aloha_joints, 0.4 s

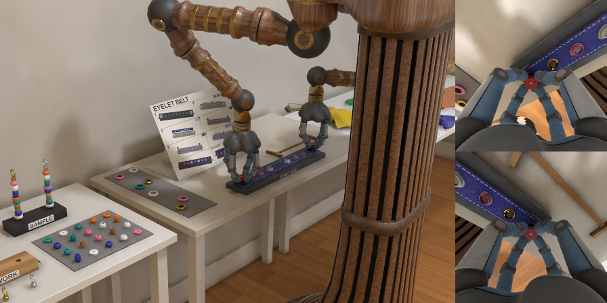R joints 106 54 -130 138 39 -95 147, 337 -323 57, 0 0 -100, -24 -97 0, 24, tips 0 -23 178, 22 0 179, 0 21 179, -22 0 179. L joints 18 99 -146 132 52 -45 -142, 387 119 55, 0 0 -100, 5 -100 0, 25, tips 0 22 179, 23 0 178, 0 -22 178, -22 0 179. Torso joints 480. Base. Camera -726 1727 942, 55 -75 -38, -81 -59 1
[0.321, 1.723, -2.551, 2.296, 0.900, -0.777, -2.475, 0.13, 0.000, 0.022, 0.179, 0.023, 0.000, 0.178, 0.000, -0.022, 0.178, -0.022, 0.000, 0.179, 1.858, 0.948, -2.262, 2.414, 0.680, -1.662, 2.561, 0.13, 0.000, -0.023, 0.178, 0.022, 0.000, 0.179, 0.000, 0.021, 0.179, -0.022, 0.000, 0.179, 0.480, 0.000, 0.000, 0.000]

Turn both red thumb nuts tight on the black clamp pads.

[0.441, 1.637, -2.458, 2.299, 0.925, -0.899, -2.262, 0.16, 0.000, 0.026, 0.179, 0.026, 0.001, 0.178, 0.000, -0.025, 0.179, -0.024, 0.000, 0.179, 1.724, 1.081, -2.275, 2.411, 0.740, -1.540, 2.353, 0.15, 0.000, -0.025, 0.178, 0.025, 0.000, 0.179, 0.000, 0.025, 0.179, -0.025, -0.001, 0.179, 0.479, 0.000, 0.000, 0.000]
